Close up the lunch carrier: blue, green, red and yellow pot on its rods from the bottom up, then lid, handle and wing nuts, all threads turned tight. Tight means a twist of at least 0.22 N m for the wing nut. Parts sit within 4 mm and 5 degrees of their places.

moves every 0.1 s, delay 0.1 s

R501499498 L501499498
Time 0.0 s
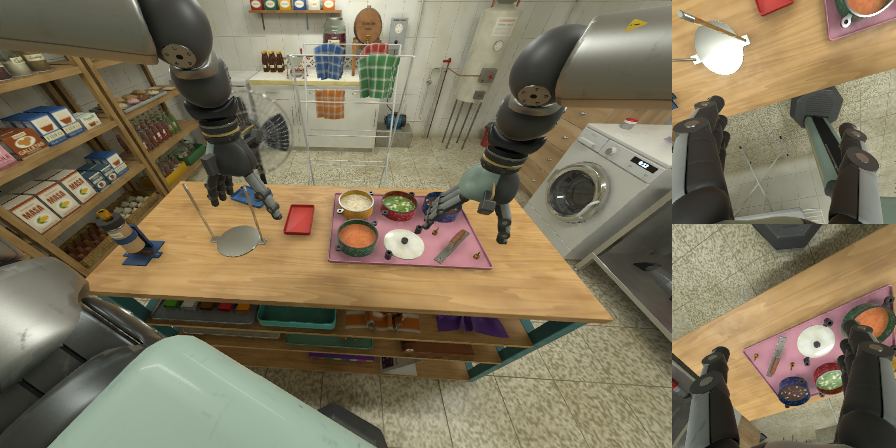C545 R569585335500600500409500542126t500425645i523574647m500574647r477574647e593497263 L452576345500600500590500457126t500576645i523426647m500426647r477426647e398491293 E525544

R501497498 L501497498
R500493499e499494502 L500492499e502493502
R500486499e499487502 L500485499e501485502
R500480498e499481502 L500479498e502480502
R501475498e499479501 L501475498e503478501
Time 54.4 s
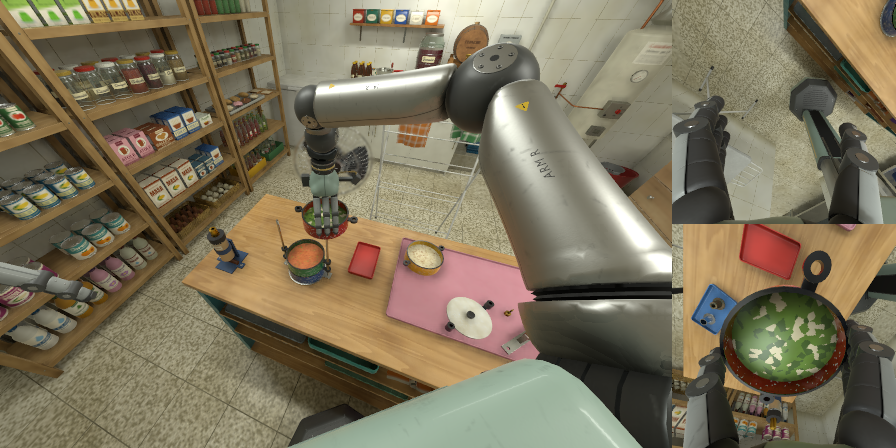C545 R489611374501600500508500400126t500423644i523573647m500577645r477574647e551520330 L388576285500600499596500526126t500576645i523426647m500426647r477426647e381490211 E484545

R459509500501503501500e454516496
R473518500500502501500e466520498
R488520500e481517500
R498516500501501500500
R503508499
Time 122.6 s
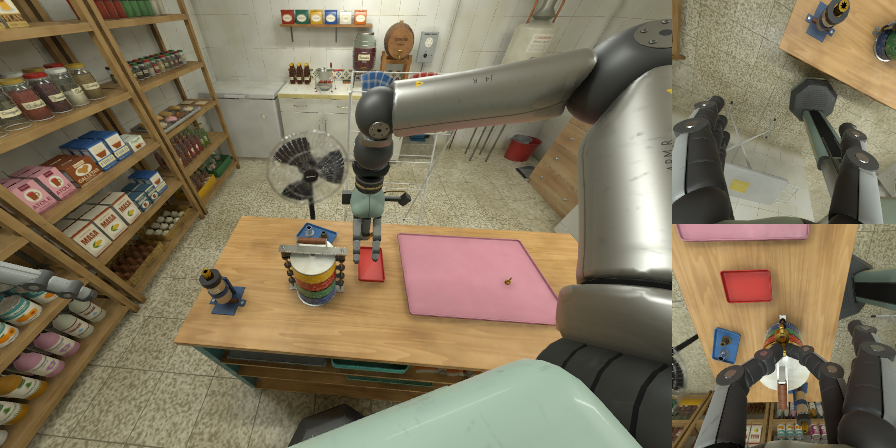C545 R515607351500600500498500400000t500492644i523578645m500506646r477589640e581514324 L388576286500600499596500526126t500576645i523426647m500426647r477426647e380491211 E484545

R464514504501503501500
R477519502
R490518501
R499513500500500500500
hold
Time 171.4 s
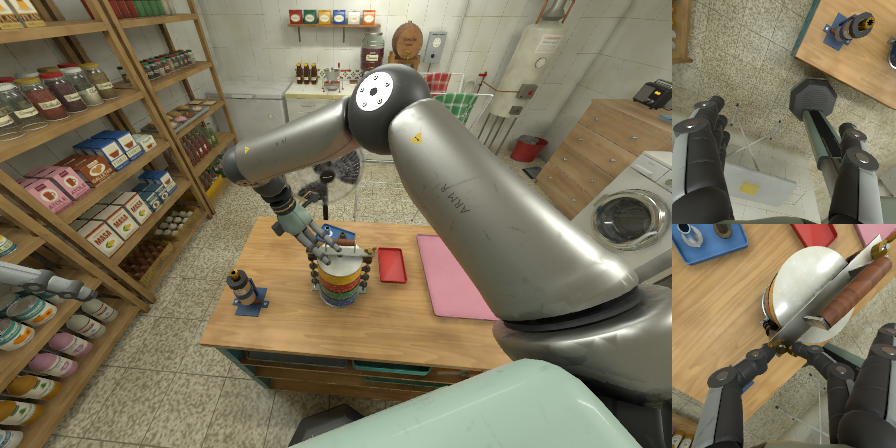C545 R481625354531595498572475435018t500481645i523601630m500516647r477603629e518523322 L388576286500600499596500526126t500576645i523426647m500426647r477426647e381491211 E484545

R502499499
R502499499501502500500t500506498i500500499m500491497r500499501
R503499499503506501500t500510496i500498502m500483493r500496503
R503499499505513503500t500515494i500495504m500476489r500493506
R502500499506520505500t500515494i500494505m500481491r500494505
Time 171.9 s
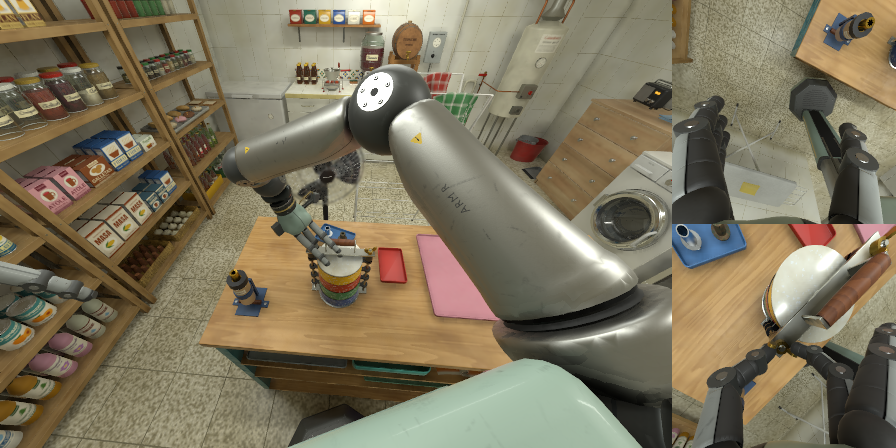C545 R481625354531595498569476432014t500482645i523599632m500513646r477601630e518523323 L388576286500600499596500526126t500576645i523426647m500426647r477426647e381491211 E484545

R502500498507524506500i500493505m500484493r500494505
R502500498508528506500t500510496i500493505m500489495r500494505e516497506
R502501498507530506500t500506498m500495498r500493505
R501501498507532505500i500494504
R501502498507531503500m500494498
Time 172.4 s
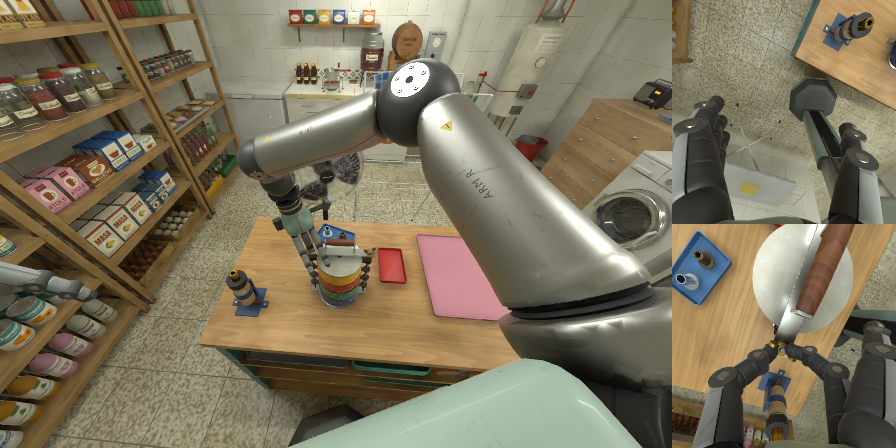C545 R481625354521598499532492405007t500484644i523590639m500509644r477591638e528523327 L388576286500600500596500526126t500576645i523426647m500426647r477426647e380491211 E484545

R501502499506532502500t500507497e504502502
R500502499505530501500e497498498
R500502499505528499500
R501502499505525499500m500493498
R501502500505522500500e498503501
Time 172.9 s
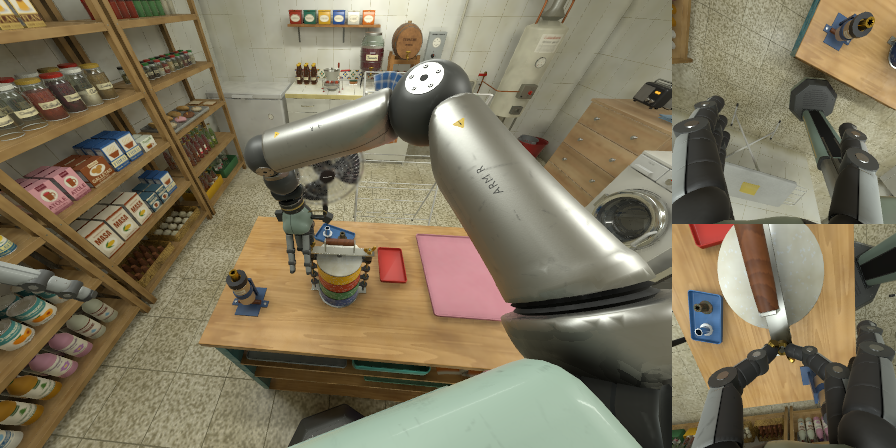C545 R480625354518598498476503403008t500483644i523586642m500509643r477586642e531524329 L388576286500600499596500526126t500576645i523426647m500426647r477426647e380491212 E484545

R501502500504520500500t500510496m500491497e497497498
R501502500504519500500t500511496m500490496
R502502500503517500500t500512496m500489496
R502502500503514500500
R502502500502509499500
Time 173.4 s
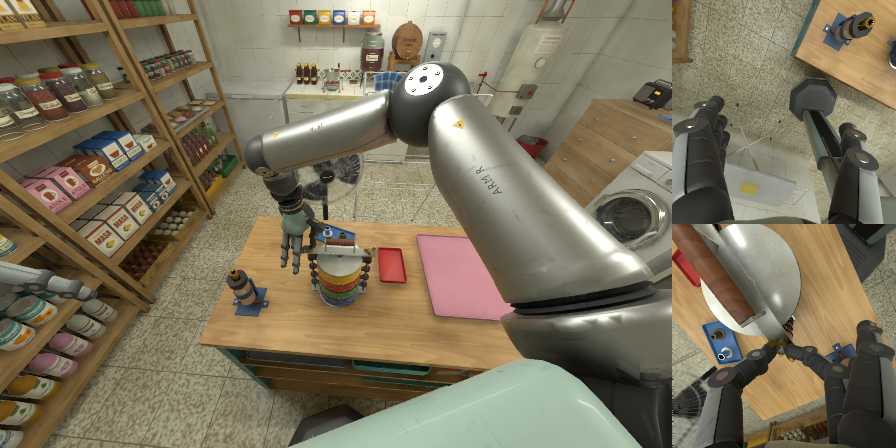C545 R480625354517599499443509418008t500483645i523586642m500508643r477586642e532524329 L388576286500600500596500526126t500576645i523426647m500426647r477426647e381491212 E484545

hold
R502502500501501500500t500511496m500490497
Rm500491498
Rt500510496m500492498
R502503500501502500500m500493498
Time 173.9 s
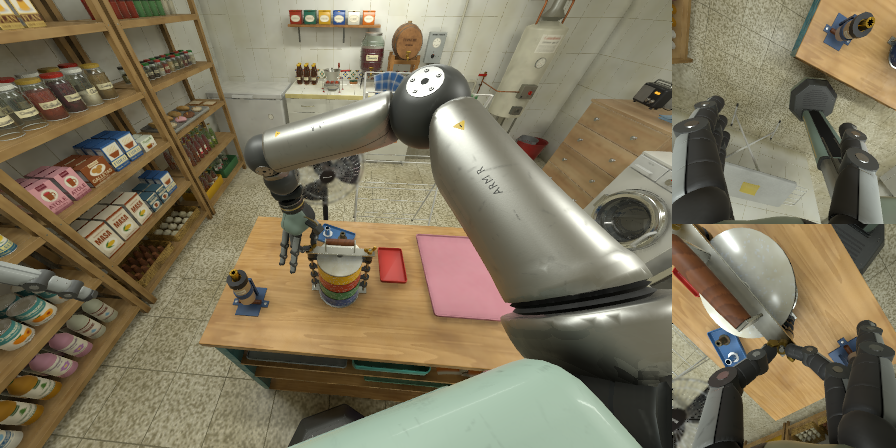C545 R480625354517599499436510424008t500483645i523586642m500509643r477586642e532525329 L388576286500600499596500526126t500576645i523426647m500426647r477426647e381491212 E484545

R502503500501506499500t500509496m500494498e495502499
R502502500502510499500m500494499e493498497
R502502500503514499500
R502502500503515500500t500511496m500491498e497502500
R502502500502512500500
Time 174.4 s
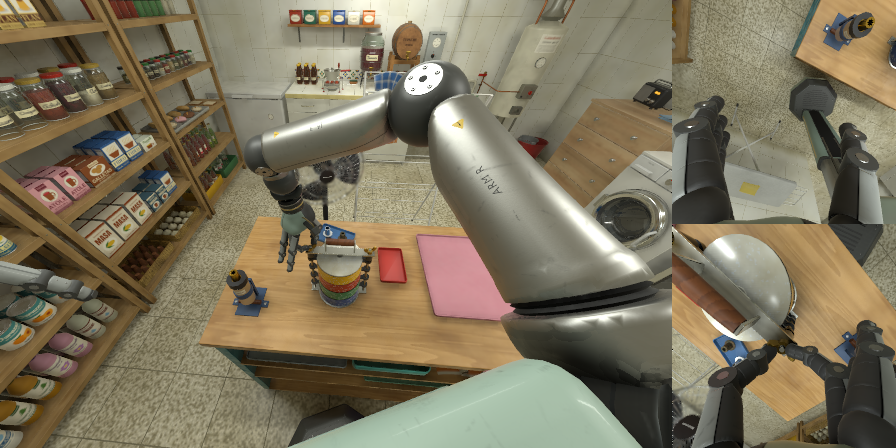C545 R480625354517598499426512433009t500483645i523586642m500509643r477586642e531524328 L388576286500600499596500526126t500576645i523426647m500426647r477426647e381491212 E484545

R503502500502507499500
R503503499501503499500m500492498
hold
Rt500510496m500494499
hold
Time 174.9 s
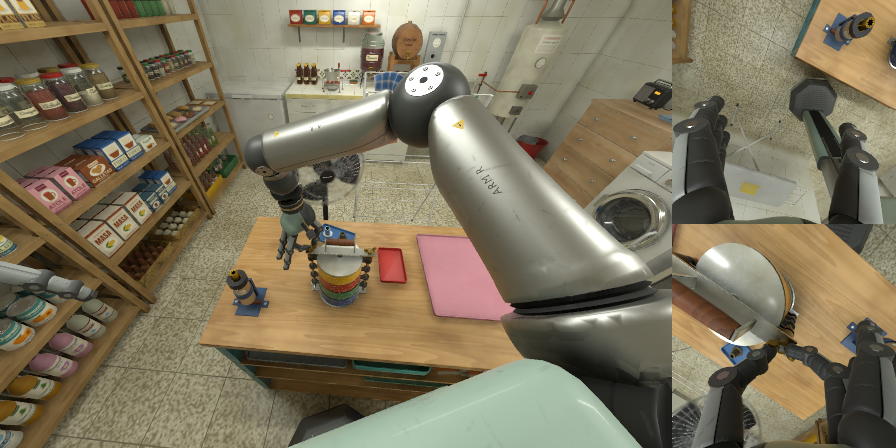C545 R480625354517599498419513442009t500482645i523586642m500509643r477586642e532524329 L388576286500600499596500526126t500576645i523426647m500426647r477426647e381491212 E484545

R503502500501503499500t500509496m500495499
R503502500502507499500
R502503499502510499500
R502503499503514500500t500510496m500493499e497503500
R503502500503515500500t500512495m500492498
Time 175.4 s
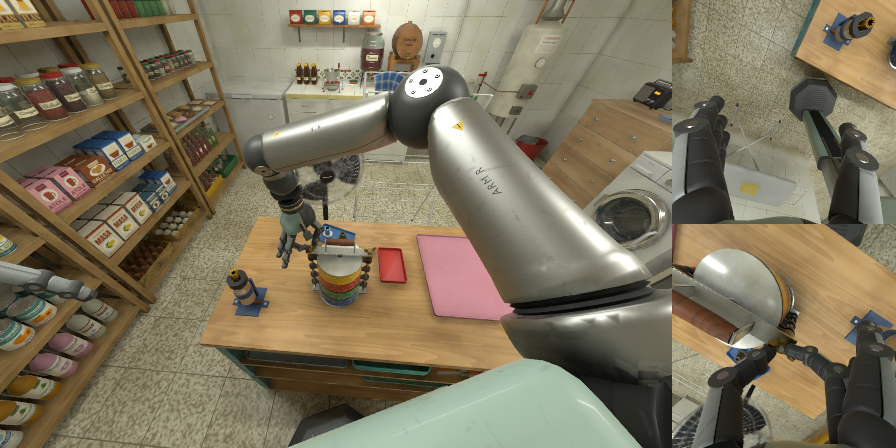C545 R480625354517599499413514452009t500482645i523586642m500509643r477586642e532525329 L388576286500600499596500526126t500576645i523426647m500426647r477426647e381491212 E484545

R503502500502512499500t500513495m500491498e495499498
R503503499501508499500m500490497
hold
R503502499m500491498
hold
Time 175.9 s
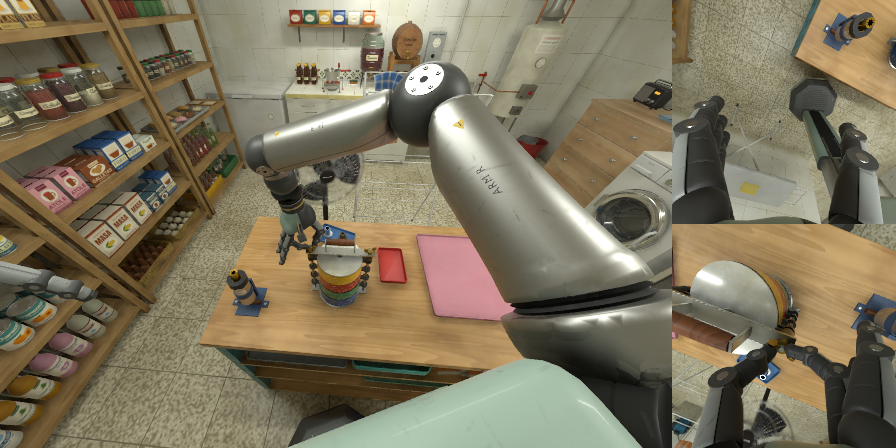C545 R480625354517599498407515466009t500482645i523586642m500509643r477586642e532524328 L388576286500600499596500526126t500576645i523426647m500426647r477426647e381491212 E484545

hold
R503503499501504499500
R503503499502509499500
R503503499503513499500t500511495m500492498
R503503499503515499500
R503503499503514499500e494502499
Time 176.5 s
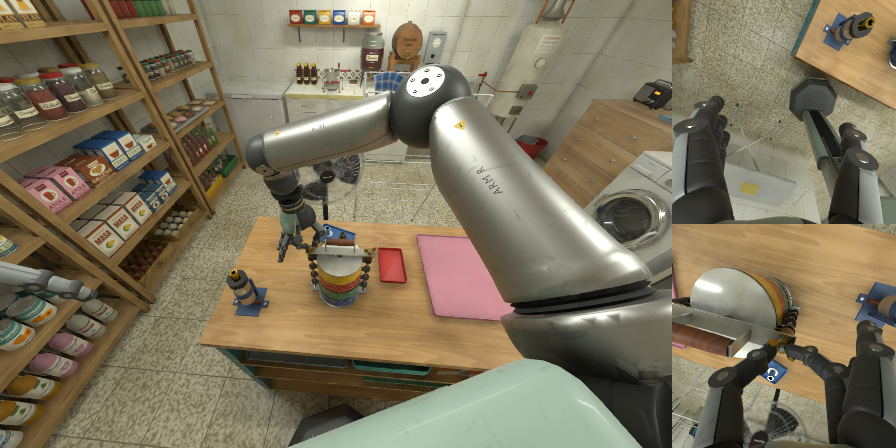C545 R480625354516599499403516479009t500482645i523586642m500509643r477587642e532525329 L388576286500600499596500526126t500576645i523426647m500426647r477426647e381491212 E484545

R503502499502510499500
R503502499501505499500t500513495m500491498
R503503499500502499500
hold
hold
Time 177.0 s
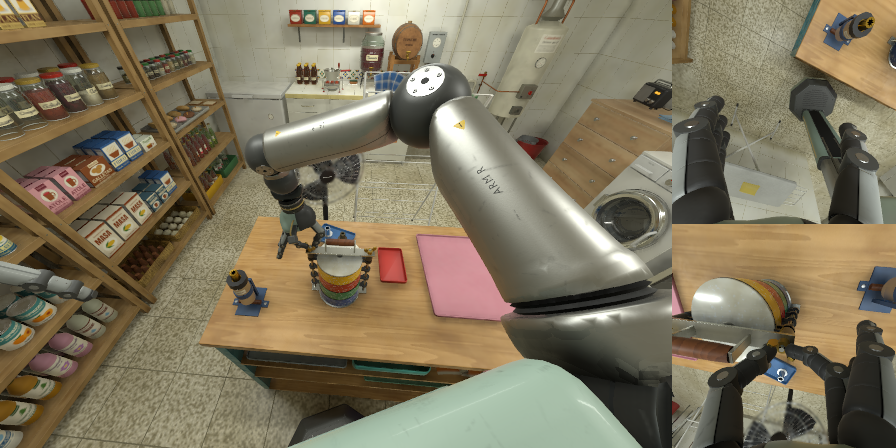C545 R480625355516599499402516491009t500482645i523586642m500509643r477587642e532524329 L388576286500600499596500526126t500576645i523426647m500426647r477426647e381491212 E484545

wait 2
R503502499501504499500
R503503499502509499500
R503503499502513499500e495504500
R503503499503515499500e493499498
R503503499503514498500m500492499
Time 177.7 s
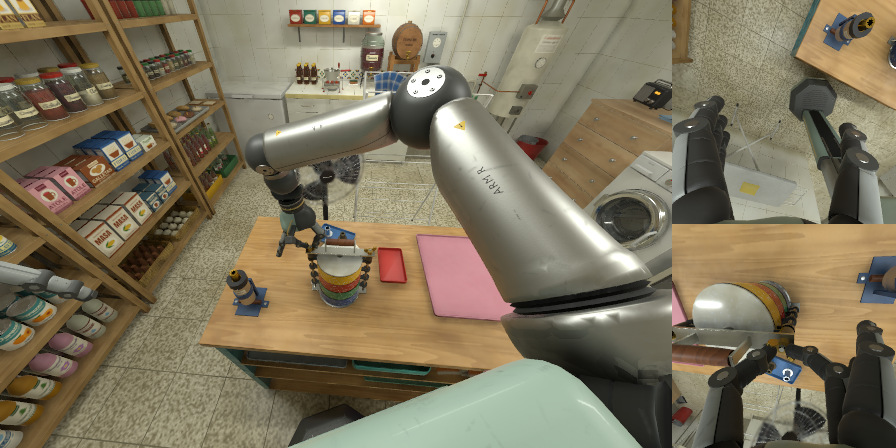C545 R480625355516599499401516502009t500482645i523586642m500509643r477587642e532525329 L388576286500600499596500526126t500576645i523426647m500426647r477426647e381491212 E484545

R503503499502511499500e493500498
R503503499501507499500
Rt500512495m500493499
Rm500495499
Rt500511495m500496500
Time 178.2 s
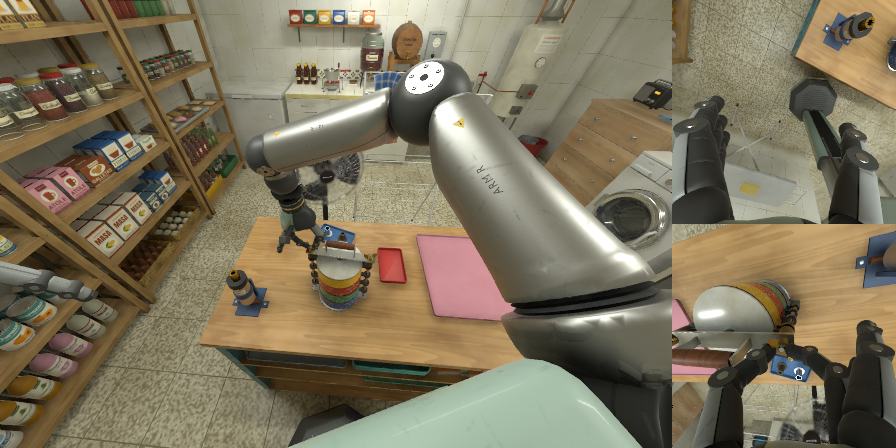C545 R480625355517599499403517517010t500482645i523586642m500509644r477587642e531523328 L388576286500600499596500526126t500576645i523426647m500426647r477426647e380491212 E484545

R501502498t500508497m500497500r500502499
R501495498500498499500t500503499m500499500r500501500
R502485498499493499500t500499500m500500501
R502471498498486500500m500500499
R504464497496478501500t500498500m500500499
R510473497495467502500t500496500i500508494m500507501r500507495
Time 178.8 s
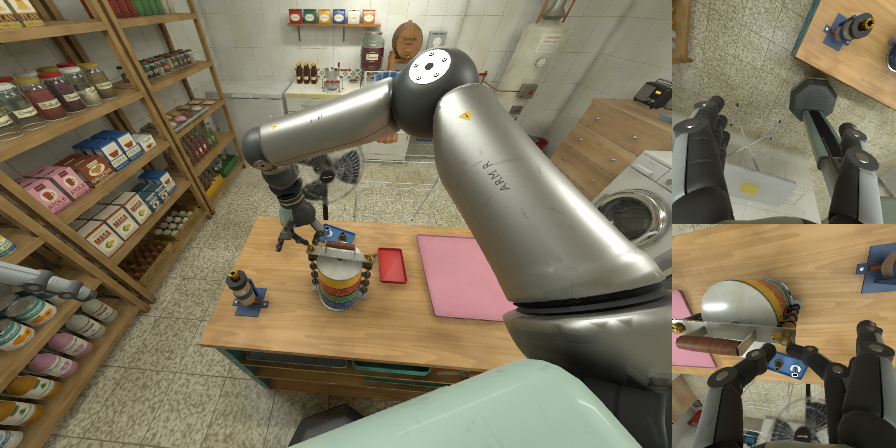C545 R480619354517599499402517506011t500481645i523586642m500510644r477586642e532519326 L388576286500600499596500526126t500576645i523426647m500426647r477426647e381491211 E484545

R516488497494458503500t500493500i500509494m500512502r500508494e516480494
R519496498493454504500i500510493m500512502r500513490
R520498498493453504500i500510492m500509502r500512491
R520500497495453504500i500506495m500505501r500509493e525494501
R519500496496453504500e526496502
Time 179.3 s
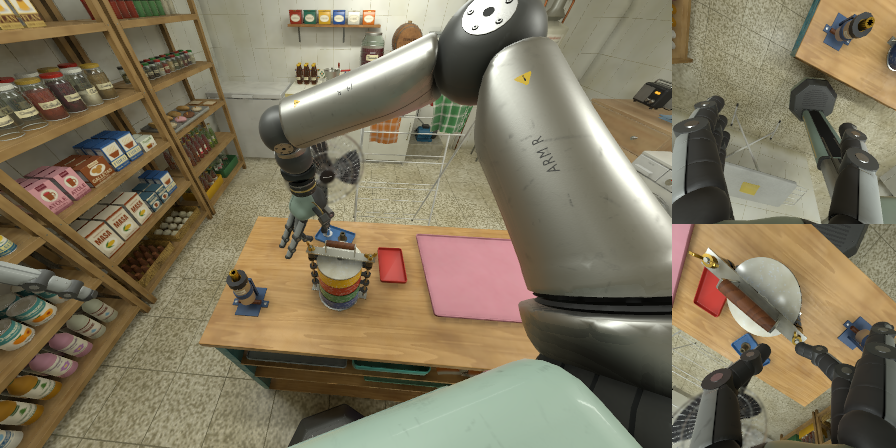C545 R487611353512599499425509435029t500475645i523597634m500522646r477594636e542508324 L388576286500600499596500526126t500576645i523426647m500426647r477426647e381491211 E484545

R519499495496453504500i500504496r500505496e527500503
R519499496497452504500i500504496e527500502
R519499496498453503500e527503502
R519499496498453503500e525502500
R520500496498452503500r500502498e528505501
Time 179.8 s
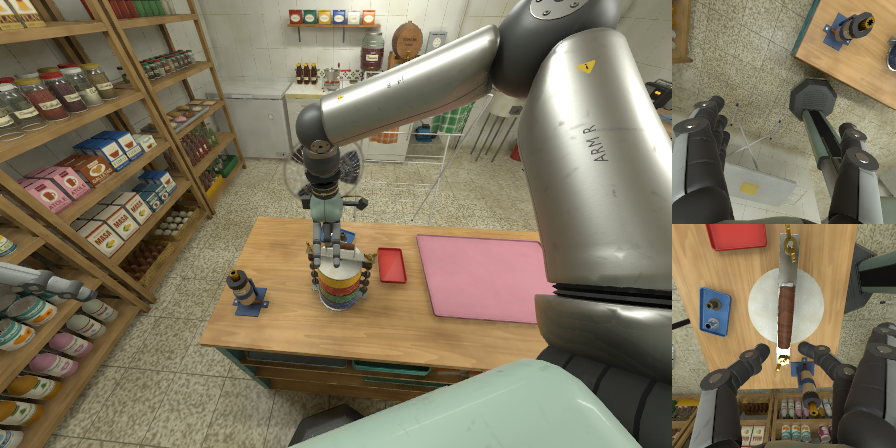C545 R497611352504600501503501400033t500474645i523599633m500524647r477601631e558507324 L388576286500600499596500526126t500576645i523426647m500426647r477426647e380491211 E484545

R519499497500453504500e527503499
R519499496501452504500e529507500
R519499496501452503500e527506498
R519500496501452503500e527509499
R519500496502453503500e527507497
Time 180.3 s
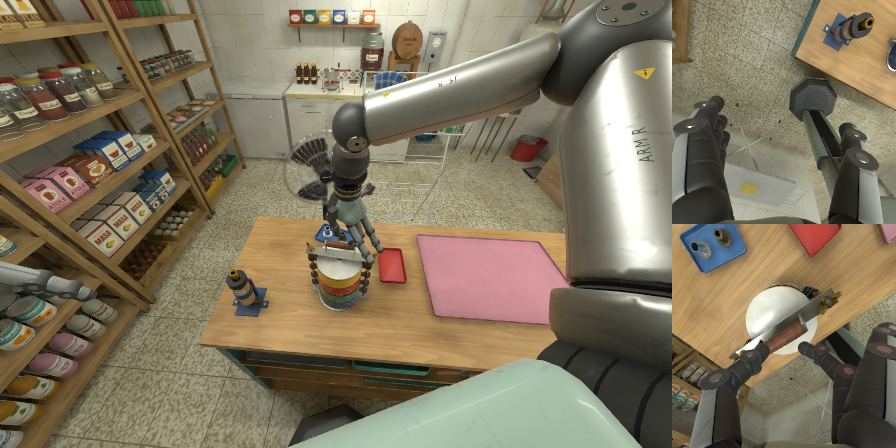C545 R506611350497600502580503440033t500474645i523599633m500524647r477601631e574509323 L388576286500600499596500526126t500576645i523426647m500426647r477426647e380491211 E484545

R519500496503453503500e527508496
R519499496504453503500e527510495
R519499496505453503500e526509493
R519499496506453503500e527511493
R518499496506453502500e524510493
